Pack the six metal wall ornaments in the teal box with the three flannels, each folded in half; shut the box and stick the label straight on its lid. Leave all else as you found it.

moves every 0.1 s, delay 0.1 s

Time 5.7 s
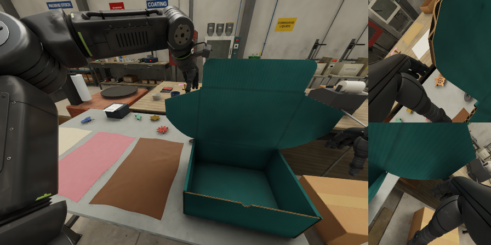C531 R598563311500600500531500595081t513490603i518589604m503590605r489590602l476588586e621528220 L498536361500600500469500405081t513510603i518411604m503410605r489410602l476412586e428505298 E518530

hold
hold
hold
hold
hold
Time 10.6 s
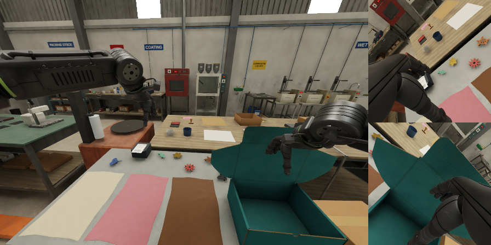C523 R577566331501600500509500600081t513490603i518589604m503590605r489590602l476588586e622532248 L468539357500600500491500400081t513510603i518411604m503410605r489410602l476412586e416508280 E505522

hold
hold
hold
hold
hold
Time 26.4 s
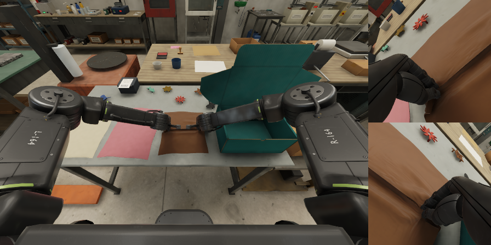C551 R520639355500600500500500600000t512537604i519545606m503543606r489538602l477540592e578552307 L477638355500600500500500400000t514469605i518458606m504461605r490462603l477460592e418554306 E500550

R501491499 L499491498
R500486498 L500486497
R500482497 L500482497
R500481497 L500480497
R500481497 L500480497e498486499
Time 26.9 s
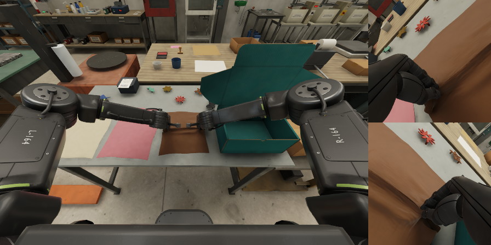C551 R520635354500600500500500600000t512537604i519545606m503543606r489538602l477540592e579549306 L477635354500600500500500400000t514469605i518458606m504462604r490462603l477460592e417552305 E500550

R500480498 L500481497
R500479497 L500480497
R500478495 L500479496
R500476494 L500476495
R500474493 L500473493
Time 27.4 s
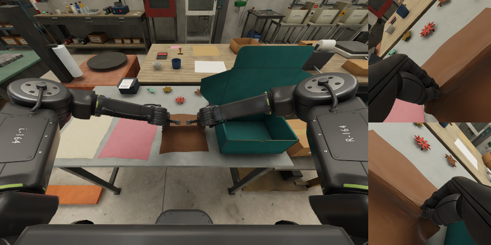C551 R520627353500600500500500600000t512537604i519545606m503543606r489538602l477540592e581544305 L477627353500600500500500400000t514469605i518458606m504462604r490462603l477460592e415547304 E500550

R500472492 L500471492
R500470491 L500470490e495480495
R500469490e504479494 L500470490
R500469489 L500469490
R500469489 L500469490
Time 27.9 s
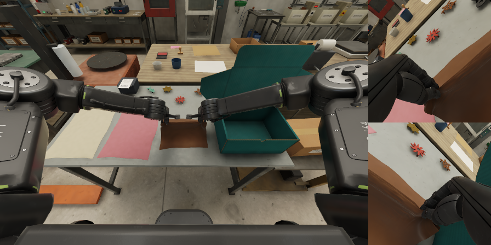C551 R520615350500600500500500600000t512537604i519545606m503543606r489538602l477540592e584536303 L477615350500600500500500400000t514469605i518458606m504462604r490462603l477460592e412539302 E500550

R500469489 L500469489
R500469490 L499469489
R500469490 L500469489
R501469490 L500468490
R500469489 L500469490e495482492
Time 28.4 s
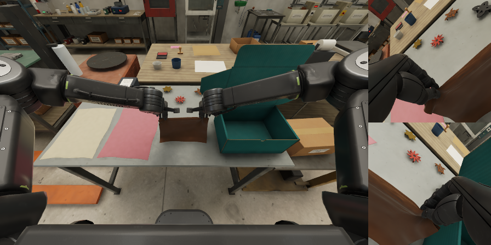C551 R520603347500600500500500600000t512537604i519545606m503543606r489538602l477540592e586528300 L477603347500600500500500400000t514469605i518458606m504462604r490462603l477460592e410532299 E500550

R500468490 L500469490e496481492
R500469490 L500469490e498481492
R500469490 L500469490
R500469490 L500469491
R500468491 L500468491
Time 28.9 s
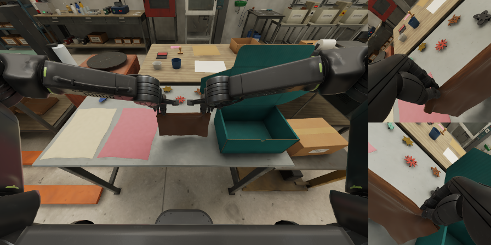C551 R520591343500600500500500600000t512537604i519545606m503543606r489538602l477540592e588522296 L477591343500600500500500400000t514469605i518458606m504462604r490462603l477460592e408525295 E500550

R500469492 L500468492
R500468492 L500468491
R500468492 L500468492e498485491
R500468491 L500468492e499478488
R500468491 L500468492e502474486
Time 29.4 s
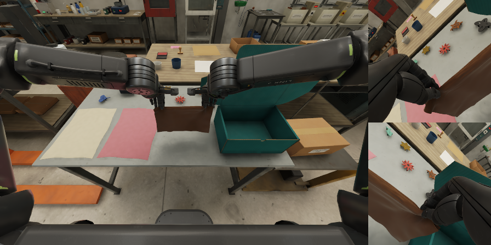C551 R520580341500600500500500600000t512537604i519545606m503543606r489538602l477540592e590517293 L477580341500600500500500400000t514469605i518458606m504462604r490462603l477460592e407521293 E500550

R500469491e501483489 L500468491e502475486
R500468492e499479486 L500468491e501479487
R500468492e497475484 L500469491e501479487
R500471492e497478485 L500471492e503479486
R500474493 L500474493e503481487
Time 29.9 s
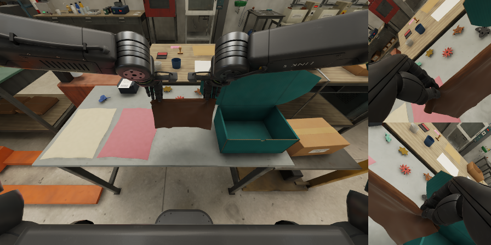C551 R520568338500600500500500600000t512537604i519545606m503543606r489538602l477540592e590510288 L477568338500600500500500400000t514469605i518458606m504462604r490462603l477460592e407512287 E500550

R500480494 L500480495
R500485496 L500485496
R500491497
Lt505457471
hold
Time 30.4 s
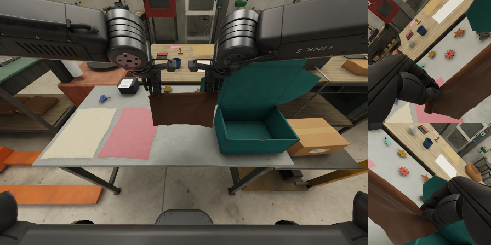C551 R520562336500600500500500600000t512537604i519545606m503543606r489538602l477540592e590505284 L477562336500600500500500400000t514469605i518458606m504462604r490462603l477460592e407506283 E500550

hold
hold
hold
L500499499
hold
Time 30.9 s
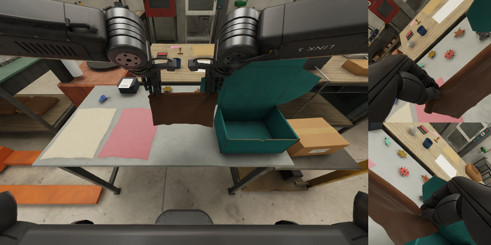C551 R520561336500600500500500600000t512537604i519545606m503543606r489538602l477540592e590505284 L477562336500600500500500400000t514469605i518458606m504462604r490462603l477460592e407506283 E500550

hold
hold
hold
hold
hold
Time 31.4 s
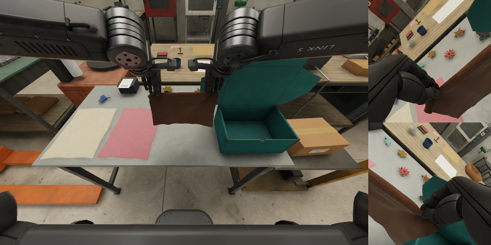C551 R520561336500600500500500600000t512537604i519545606m503543606r489538602l477540592e590505284 L477561336500600500500500400000t514469605i518458606m504462604r490462603l477460592e407506283 E500550

B500497500
B500490500
B500479500
B500468500
B500458499
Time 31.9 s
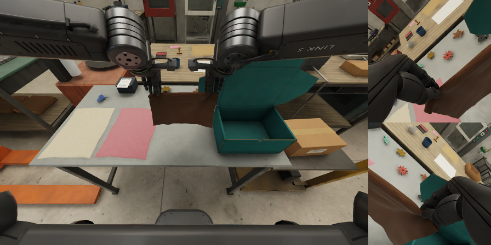C551 R521561336501600500500500600000t512537604i519545606m503543606r489538602l477540592e591505284 L478562336501600500500500400000t514469605i518458606m504462604r490462603l477460592e408506283 E500550

B500450499
B501443499
B501438499
B501435499
B500433499
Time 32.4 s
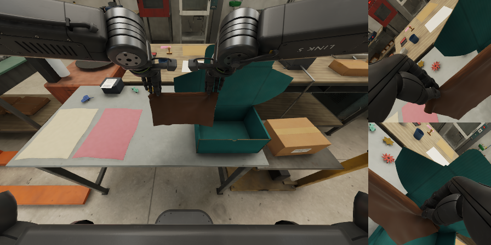C551 R520561336500600500500500600000t512537604i519545606m503543606r489538602l477540592e590505284 L477562336500600500500500400000t514469605i518457606m504462604r490462603l477460592e408506283 E500550

B500432499
B500433499
B500436499
B500442499
B501449499
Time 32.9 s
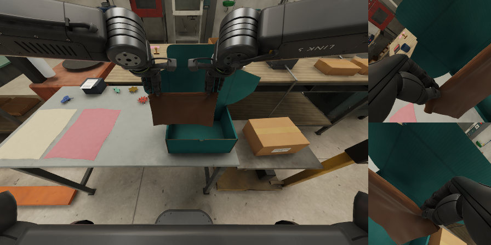C551 R520561336500600500500500600000t512537604i519545606m503543606r489538602l477540592e589505284 L477561336500600500500500400000t514468605i518457606m504462604r490462603l477460592e406506283 E500550

B501457499
B500466500
B500476500
B500487500
hold
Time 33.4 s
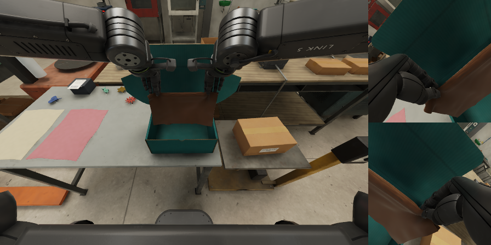C551 R519561336500600500500500600000t512537604i519545606m503543606r489538602l477540592e588505284 L476561336500600500500500400000t514468605i518457606m504462604r490462603l477460592e406506283 E500550

hold
hold
hold
hold
hold
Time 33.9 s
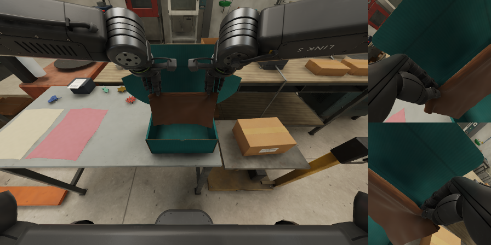C551 R520561336500600500500500600000t512537604i519545606m503543606r489538602l477540592e591505284 L477561336500600500500500400000t514468605i518457606m504462604r490462603l477460592e408506283 E500550

hold
hold
hold
hold
hold
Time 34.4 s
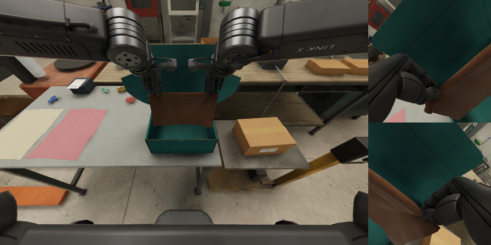C551 R520561336500600500500500600000t512537604i519545606m503543606r489538602l477540592e590505284 L477561336500600500500500400000t514468605i518457606m504462604r490462603l477460592e407506283 E500550

hold
hold
hold
hold
hold
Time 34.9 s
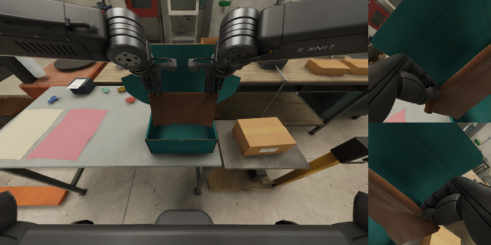C551 R520561336500600500500500600000t512537604i519545606m503543606r489538602l477540592e590505284 L477561336500600500500500400000t514468605i518457606m504462604r490462603l477460592e407506283 E500550

hold
hold
hold
hold
hold
R500502498 L500502498
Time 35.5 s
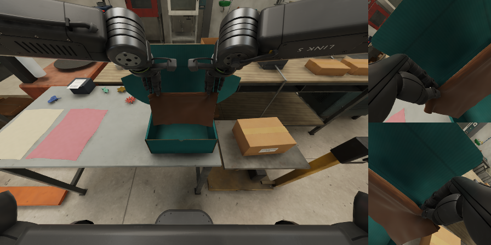C551 R520561336500600500500500600000t512537604i519545606m503543606r489538602l477540592e590505284 L477561336500600500500500400000t514468605i518457606m504462604r490462603l477460592e407506283 E500550

R499506497 L499506497
R498513495 L499513495
R497520494 L498520493
R496526491500499500500 L497526491500499500500
R496529490 L497530488
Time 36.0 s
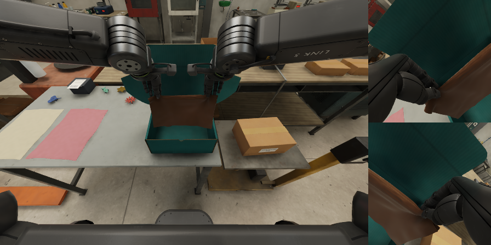C551 R520565336500600500500500600000t512537604i519545606m503543606r489538602l477540592e590506285 L477565336500600500500500400000t514468605i518457606m504462604r490462603l477460592e407507284 E500550

R497531488 L498531487
R498530486 L499530486e500508506
R499529485 L500529485
R500528485 L500528485
R500528485e497507508 L500528484
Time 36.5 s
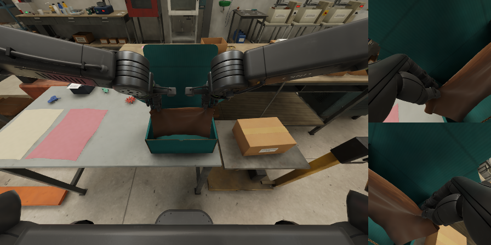C551 R518577331500600500499500600000t512537604i519545606m503543606r489538602l477540592e589510289 L476577331500600500501500400000t514468605i518457606m504462604r490462603l477460592e406511287 E500550

R500527485 L500528485
R500527485 L500527485
R500527486 L500526486
R500525488 L500525488
R500523490 L500523490
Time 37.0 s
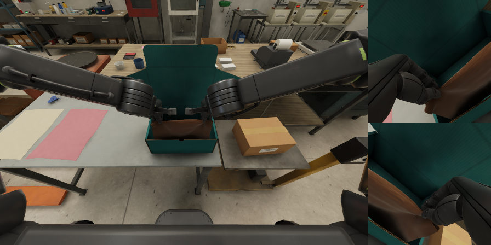C551 R518587326500600500499500600000t512537604i519545606m503543606r489538602l477540592e588513291 L476587326500600500501500400000t514468605i518457606m504462604r490462603l477460592e407515289 E500550

R500521493 L500521493e505509508
R500519495 L500519495
R501517498 L500518498
R501516501 L500516501
R501514506501500500500 L500514506501500500500
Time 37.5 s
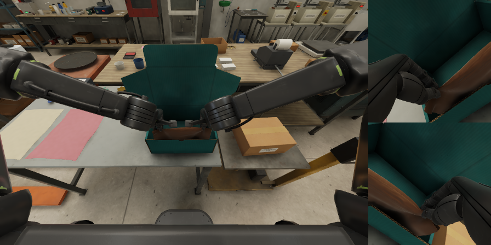C551 R518596324500600500499500600000t512537604i519545606m503543606r489538602l477540592e587517295 L476596324500600500501500400000t514468605i518457606m504462604r490462603l477460592e408518292 E500550

R500513509 L500513509
R500512512 L500512512
R500511513501500500500 L500511513501500500500
R500512514502500500500 L500512514502500500500
R500512514e495507506 L500512514
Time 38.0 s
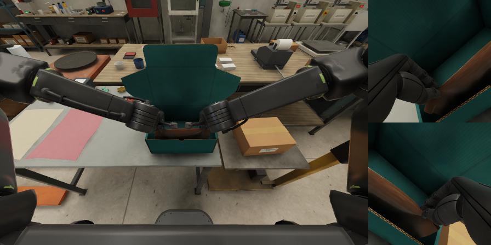C551 R519601328500600501499499600000t512537604i519545606m503543606r489538602l477540592e585522298 L476602328500600501501501400000t514468605i518457606m504462604r490462603l477460592e409523295 E500550

R500513515502500500500 L500513515502500500500
R500514515502500500500 L500514515502500500500
R500515516503500500500 L500515515502500500500e506510507
R500516515 L500516515503500500500e506510507
R500516515503500500500 L500515516
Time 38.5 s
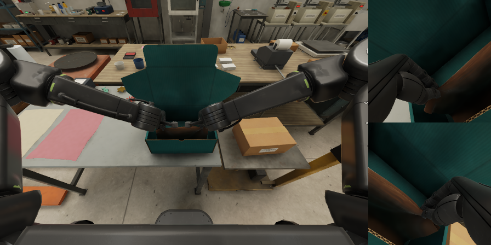C551 R518607334500600503499497600000t512537604i519545606m503543606r489538602l477540592e583526300 L476607334500600503501503400000t514468605i518457606m504462604r490462603l477460592e411527298 E500550

R500515516 L500516516503500500500
R500516515502500500500 L500515516e502519507
R500515516503500500500 L500516515502500500500e497524506
R500516515 L499515515502500500500
R500515516503500500500 L499516515503500500500
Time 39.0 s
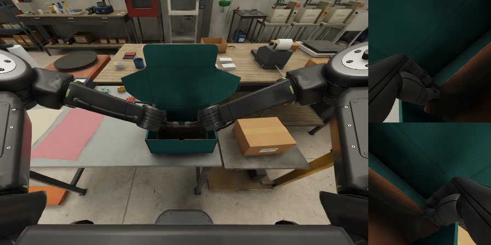C551 R518613341500600506499494600000t512537604i519545606m503543606r489538602l477540592e581530302 L476613341500600506501506400000t514468605i518457606m504462604r490462603l477460592e412534300 E500550

R500516515 L499515516
R500515516502500501500 L500516516503500500500
R500516515502500501500e498519505 L500516516
R500515516503500500500e501524504 L501516515502500500500e504519505
R500516516 L500515516502500500500e500523503
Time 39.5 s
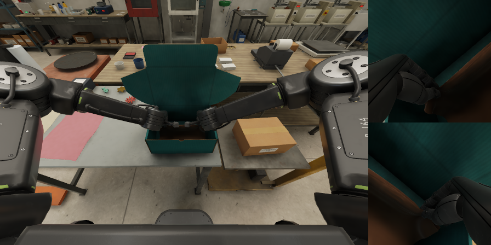C551 R518620347500600508499492600000t512537604i519545606m503543606r489538602l477540592e580537304 L476620347500600508501508400000t514468605i518457606m504462604r490462603l477460592e413540302 E500550

R501516516502500500500 L500515516
R501516516502500500500 L499516516502500500500
R500515515 L500516515
R500515515502500500500 L500515515503500500500
R500515516502500500500 L500515515
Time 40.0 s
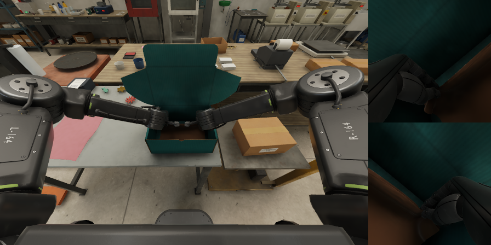C551 R518626354500599511499489599000t512537604i519545606m503543606r489538602l477540592e579543306 L476626354500599510501510401000t514468605i518457606m504462604r490462603l477460592e414547304 E500550

R500515516502500500500 L500515516
R500515515502500500500 L500515515502500500500
R500515512502500500500 L500515513
R501514510 L500514510
R501513507 L500512507e508508503
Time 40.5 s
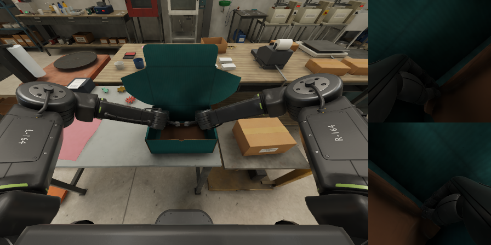C551 R518632360500599513499487599000t512537604i519545606m503543606r489538602l477540592e576548307 L476632360499599513501513401000t514468605i518457606m504462604r490462603l477460592e417552305 E500550

R500511504 L500511504e506508502
R500508502 L500508502e506504502
R500505500 L500506500501500500500
R500502499
hold
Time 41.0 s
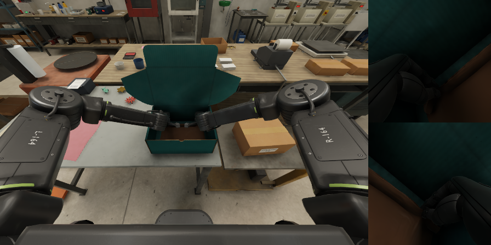C551 R518636362500599513499487599000t512537604i519545606m503543606r489538602l477540592e575551307 L476637362499599513501513401000t514468605i518457606m504462604r490462603l477460592e419554305 E500550

hold
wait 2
Rt506534478i497477488m501489494r500502501l500502500 Lt504461475i497523487m501507495r500498500l499498500
Rt503516491i498490495m500499497r499508501l499508501 Lt501478489i499508496m500496498r499490501l497492501
Rt501493500i499508500m500511500r499516501l499516501 Lt499502498i500492499m500488500r499484500l498482501
Rt500484501i499512499m500514500r499517500l500517500 Lt498511500i500486500m500486501r499484500l500484500
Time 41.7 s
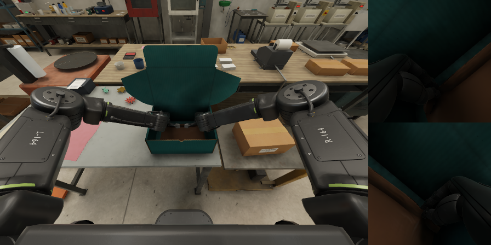C551 R518637362500599513499487599000t512537604i519545606m504544606r489541602l476542592e575551308 L476637362500599514501514401000t514468605i518456606m502460604r489459603l476458592e419554305 E500550

Rt501480501i499512498m501513500r501512500l501510499 Lt498514500i499485499m501483501r501489500l502489499
Rt500486501i500508499m500509500r501506499l501505499 Li499490500m501489501r501494499l502495499
Rt500495500i500503500m500503500l501503499 Lt500504501i500497500m501493501
Rm499500500r500501500 Lt500501500i500501500
Rt500501500m500498500 Lt500499500
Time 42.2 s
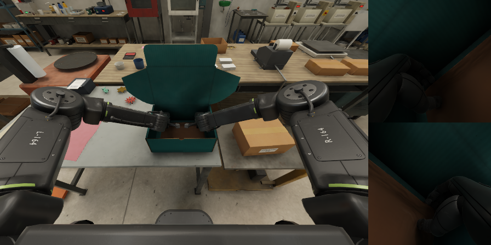C551 R518637362500599513499487599027t513520604i518558605m504559605r489557602l477558592e575551308 L476637362500599514501514401026t512480604i517441605m504441605r490443602l477441592e419554305 E500550

hold
Lm499500500
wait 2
R500498499 L500497499m500501499
R500496499 L500495498
R501492499 L500491498m500501500
R501487498 L500487498
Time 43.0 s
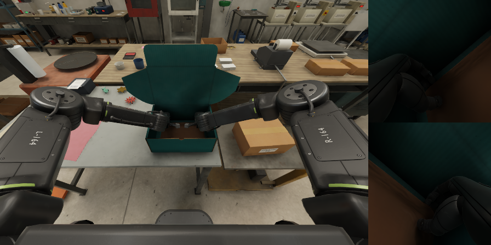C551 R518636362500599513499487599025t513520604i518558605m503557605r489558602l477560591e575551307 L476636362500599514501514401024t512479604i517442605m503442605r490442602l477441592e419554305 E500550

R501483498501500501500 L501483498
R501480497 L501480497
R501477496 L501476496
R502473495499500500500e504490498 L501473494499500499500e495482498
R501469492e507478496 L501469492498500499500e494478496
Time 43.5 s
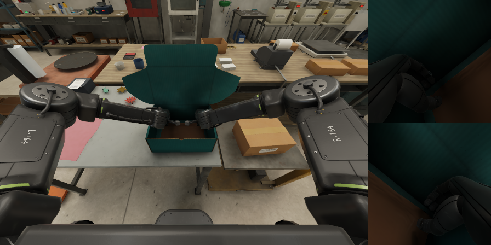C551 R518630362499599514499486599025t513521604i518558605m503557605r489558602l477560591e577547307 L476630361500599514501514401024t512479604i517442605m503442605r490442602l477441592e417551305 E500550

R501465489497500500500 L500465489497500499500e493474495
R501462487497500500500 L500462487497500500500
R501460485496500500500 L500460485496500500500
R500460483496500500500 L500459483496500500500
R500460482496500500500 L500459482496500500500
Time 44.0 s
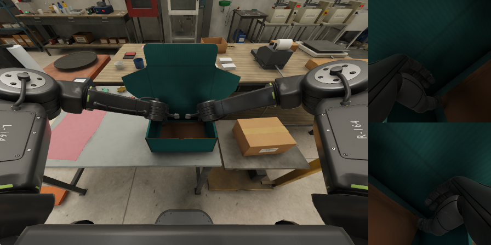C551 R519617358499599511499489599025t513521604i518558605m503557605r489558602l477560591e580537304 L476617357500599511501511401024t512479604i517442605m503442605r490442602l477441592e414540303 E500550

R500461480496500500500 L501461480496500500500e492474490
R500461478496500500500 L500461478496500500500e492474489
R500462476496499500500 L501462476e494474489
R501463474496500500500 L500463475496500501500
R500464473496500500500 L500464474
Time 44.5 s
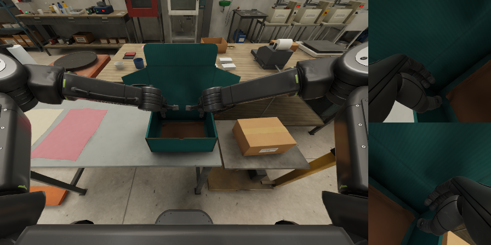C551 R519600349499600506499494600025t513521604i518558605m503557605r489558602l477560591e585525299 L476600349501600506501506400024t512479604i517442605m503442605r490442602l477441592e409528297 E500550

R500464474 L500464474496500500500
R500467476497500499500 L500467476
R500470478497500499500e505480487 L500470478497500500500
R500477483e503484490 L500477483
R500483487e502488492 L500483488
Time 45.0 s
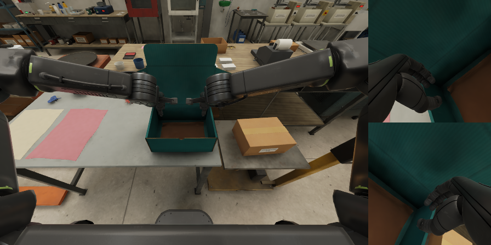C551 R519588340500600502499498600025t513521604i518558605m503557605r489558602l477560591e588517294 L476587340501600501501501400024t512479604i517442605m503442605r490442602l477441592e406522293 E500550

L500490493499500500500
R500495496499499500500 L500495496499500500500
hold
hold
hold
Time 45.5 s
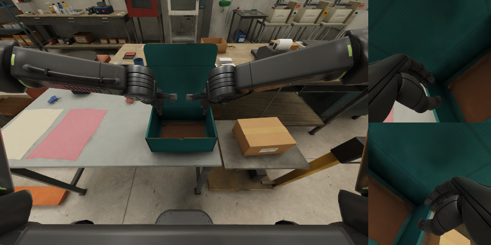C551 R519584338500600500499500600025t513521604i518558605m503557605r489558602l477560591e588515292 L476584338500600500501500400024t512479604i517442605m503442605r490442602l477441592e406520292 E500550

hold
Lt500501501i500498501
Lt500508502i501491502m500495501r500504498l500501500
Lt500518502i501480502m501485502r501517488l502511496
Lt500526499i502476500m502475501r502523473l505522484
Lt500524497i502478497m502474499r502519461l506525466
